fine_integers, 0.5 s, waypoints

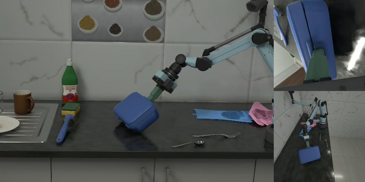R 543 -159 977, 61 22 -76, -72 -25 -65, 0. Camera 727 1696 1565, -6 -96 -28, -100 6 3
54289,-15885,97661,-20487,14512,-5335,0

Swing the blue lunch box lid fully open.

58936,-14256,99748,-20601,14577,-5263,97
